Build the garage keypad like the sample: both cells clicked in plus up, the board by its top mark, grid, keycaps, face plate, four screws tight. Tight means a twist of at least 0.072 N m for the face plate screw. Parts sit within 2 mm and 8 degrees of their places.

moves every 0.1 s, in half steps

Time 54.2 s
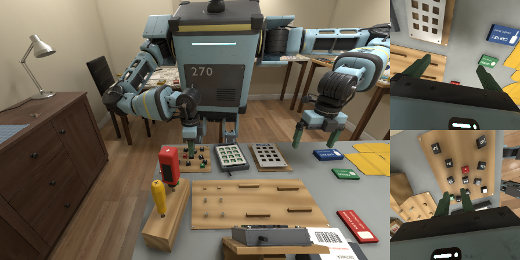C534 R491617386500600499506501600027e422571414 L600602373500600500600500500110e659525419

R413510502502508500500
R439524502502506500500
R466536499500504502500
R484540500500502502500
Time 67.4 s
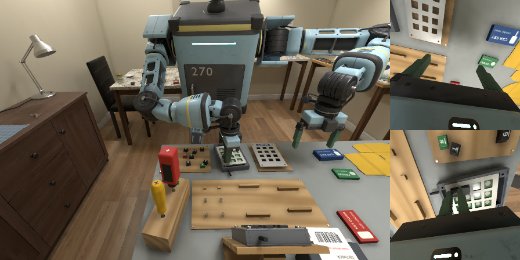C534 R528625383499600500487500599013e455573405 L600602373500600500600500500110e659525419

hold
hold
R498502502
R498496502
R498494500
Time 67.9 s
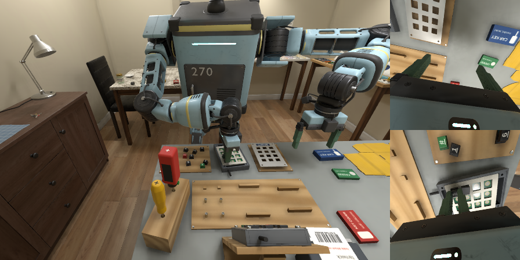C534 R528624383499600500487500599013e454574405 L600602373500600500600500500110e659525419

hold
hold
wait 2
R500500502
R500502502
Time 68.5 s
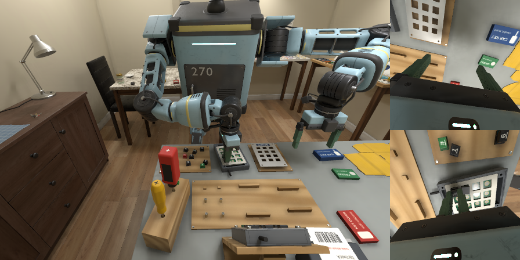C534 R528624383499600500487500599014e454573405 L600602373500600500600500500110e659525419

R500504500
R500508500
R500510500
hold
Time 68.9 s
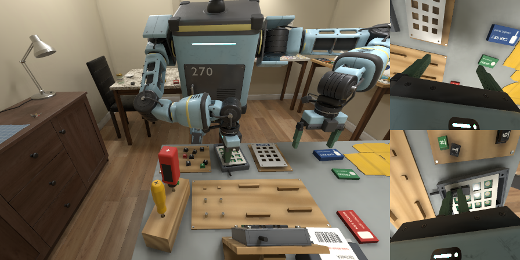C534 R528625383499600500487500599013e454574405 L600602373500600500600500500110e659525419

R498508502
hold
hold
hold
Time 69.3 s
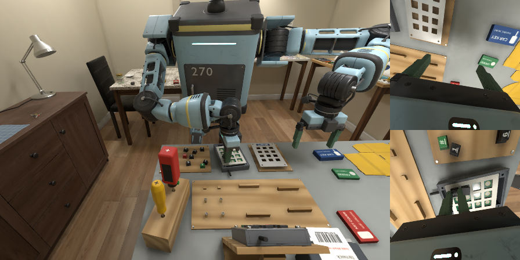C534 R528625383499600500487500599013e454574405 L600602373500600500600500500110e659525419

R498500502
R498494502
R500492500
hold
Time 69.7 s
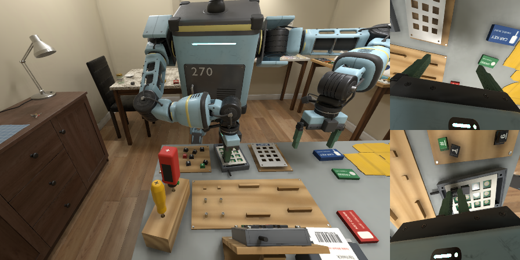C534 R528624383499600500487500599014e454573405 L600602373500600500600500500110e659525419

R500500500
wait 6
R500502500
R500508500
R500512500
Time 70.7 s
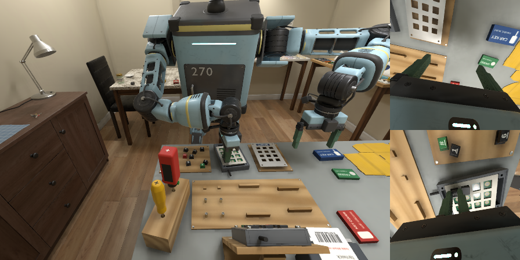C534 R528625383499600500487500599013e454574405 L600602373500600500600500500110e659525419

R500508500
R498506502502498500500
hold
R498506502500500500500 L500500500
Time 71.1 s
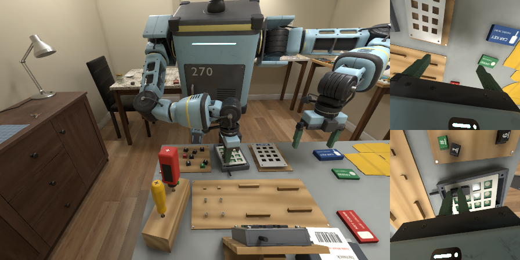C534 R528625383499600501486499599013e454574405 L600602373500600500600500500110e659525419

hold
hold
R500500500500500500500
hold
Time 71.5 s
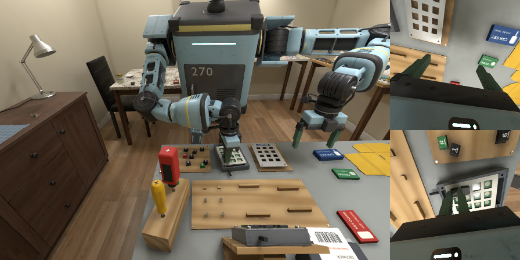C534 R528625383500600501487499599013e454574405 L600602373500600500600500500110e659525419

hold
hold
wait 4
R498496502
R498480502500500502500
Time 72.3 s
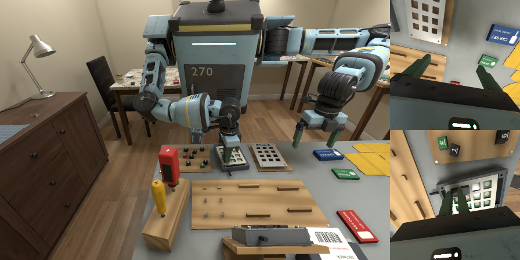C534 R528624384500600500486499599014e454574405 L600602373500600500600500500110e659525419

R496462501
R470464516500512500510
R432476537500526500513e428504512
R411490548500532498500e406506521
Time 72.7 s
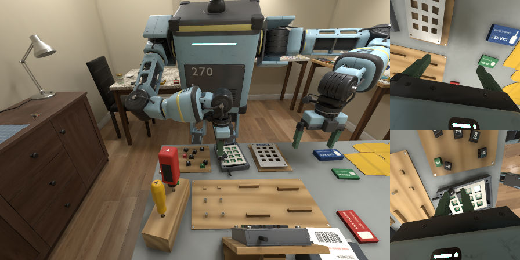C534 R518617389499600500499500600027e447573406 L600602373500600500600500500110e659525419

R408496550500532498500e402490521
R410500550502532500500e405488527
R413500548502532500500e410498538
R415504549502532500500e415506549
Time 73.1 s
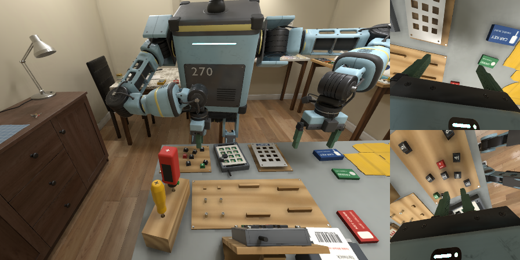C534 R499617399500600500523500597027e426572412 L600602373500600500600500500110e659525419

R417504545502530500500
R435514533502524500500
R456528524500516500500
R476534513500508500500
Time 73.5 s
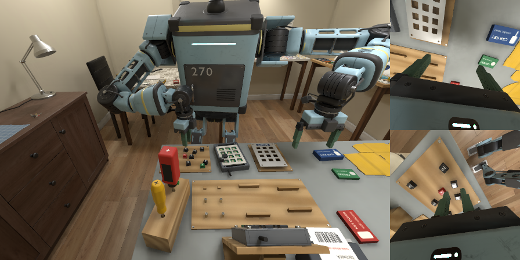C534 R487621406501600500538500593027e412573423 L600602373500600500600500500110e659525419

R489536505500504500500
R498526502
hold
hold
hold
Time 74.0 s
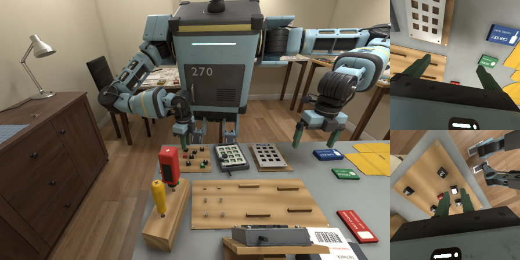C534 R486625407501600500539500592027e411575426 L600602373500600500600500500110e659525419

R500506500500500500495
R498514500
R498518500
R500516500
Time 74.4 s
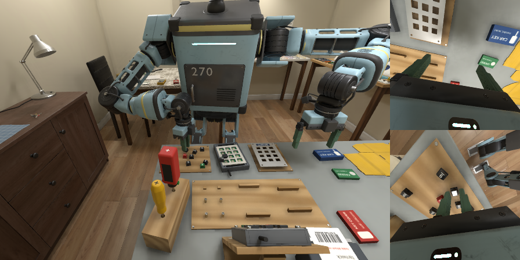C534 R486628407501600500539500592022e411575426 L600602373500600500600500500110e659525419

hold
hold
R500500500500498500489
hold
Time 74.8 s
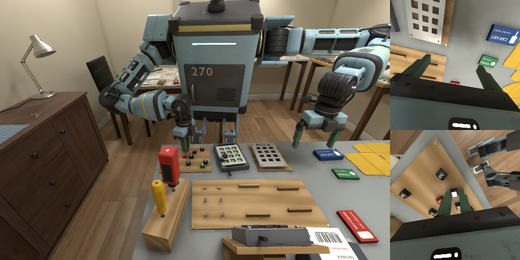C534 R486629407500600500538500593014e411576427 L600602373500600500600500500110e659525419

hold
hold
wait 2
R500478500
R504452499
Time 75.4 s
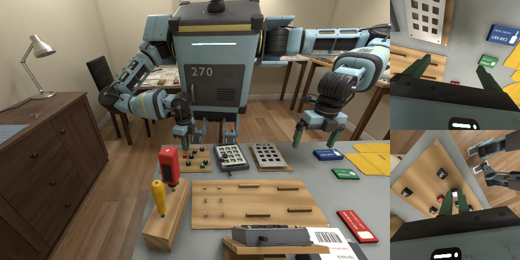C534 R486625407501600500538500592014e411575426 L600602373500600500600500500110e659525419

R525440493500494502500
R550442487502486502500
R578462478502478500500e574488435
R594486475500474500500e587474427
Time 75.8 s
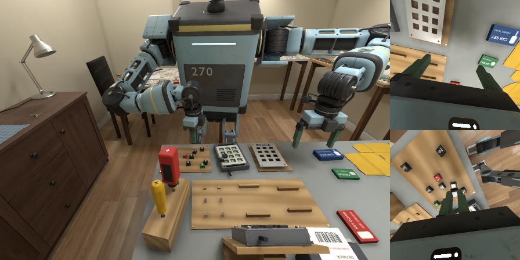C534 R499616403500600501526499596014e420572416 L600602373500600500600500500110e659525419

R600500476500472500500e594476434
R601500474500472500500e598486451
R603500474500472500500e600490463
R601500474500472500500
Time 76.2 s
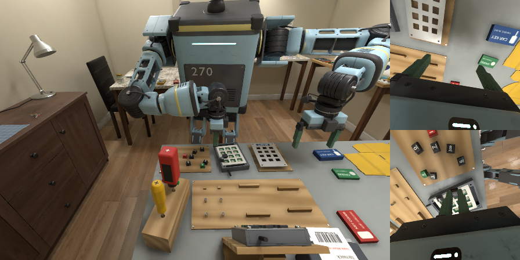C534 R521616397499600501506499600014e442568404 L600602373500600500600500500110e659525419

R598502475500474500500
R592504476498476500500
R573514480498480500500
R551526485500486500500
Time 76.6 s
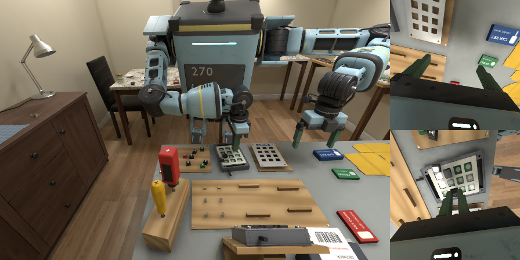C534 R539618392498600501489499599014e461566401 L600602373500600500600500500110e659525419

R525536491500492498500
R510536497
R502524498
hold
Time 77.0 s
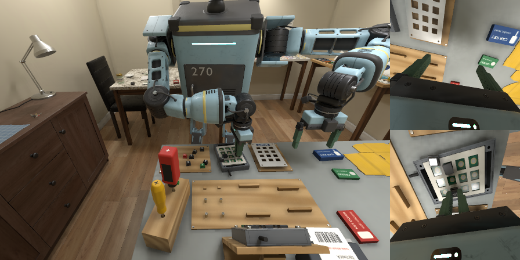C534 R541624392499600501487499599014e465568402 L600602373500600500600500500110e659525419

hold
hold
R500500500498500500500
hold
hold
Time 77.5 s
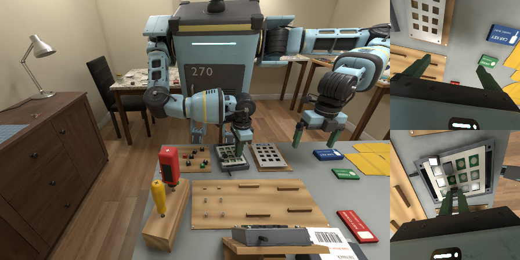C534 R541624392499600500487500599014e465568402 L600602373500600500600500500110e659525419

R500502500
R500508500
R500512500
hold
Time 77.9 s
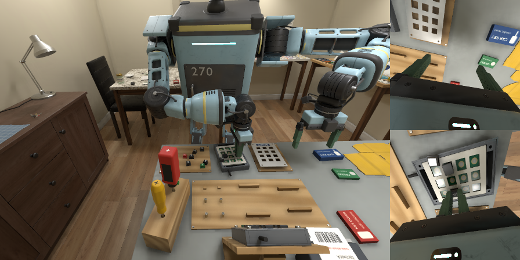C534 R541625392499600500487500599014e465569402 L600602373500600500600500500110e659525419

R500502500
hold
hold
hold
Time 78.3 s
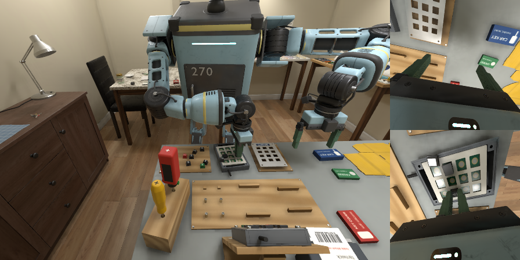C534 R541626392499600500487500599014e465569402 L600602373500600500600500500110e659525419

hold
R500498500
R500494500
R500480500
